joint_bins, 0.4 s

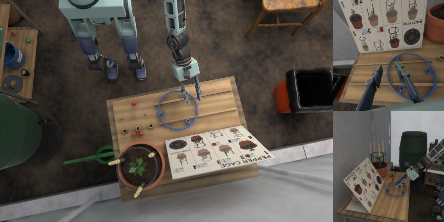R joints -87 57 -37 109 18 -12 33, 468 458 124, 67 26 -70, 37 -93 0, 42. Torso joints 406. Base. Camera 688 327 1097, -17 0 -99, 3 100 0

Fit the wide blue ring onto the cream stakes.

119 151 129 117 143 124 133 78 128 128 128 128
